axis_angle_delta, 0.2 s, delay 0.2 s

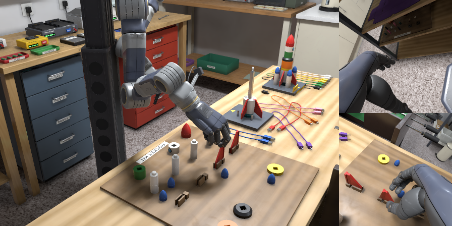R 381 -503 899, 14 26 -96, 88 -48 0, 22, tips 15 28 124, 24 65 126, 6 65 125, -10 40 66, -21 39 60. L 124 253 652, 0 0 -100, -100 0 0, 96, tips 15 12 123, 21 -106 124, 4 -106 125, -13 -107 122, -28 -104 102. Base. Camera 360 -1380 1428, -12 88 -45, 99 13 -1

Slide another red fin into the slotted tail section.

right position: 1.1 -0.6 -3.9; rotation: 0.39 0.22 -0.89 0.5; gripper: 2.2; thumb: 0.0 -0.1 0.0; index: 0.0 0.0 0.0; middle: 0.0 0.0 0.0; ring: 0.0 0.0 -0.1; little: 0.0 0.0 0.0
base: 0.0 0.0 0.0
